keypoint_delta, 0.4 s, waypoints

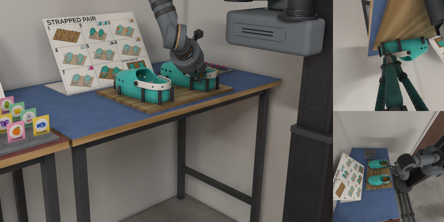R 121 371 1483, 33 59 74, -91 41 7, 17. Base. Camera 449, 0 32 95, 100 0 0

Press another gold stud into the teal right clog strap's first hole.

R500503500495503501505498500 B500501500
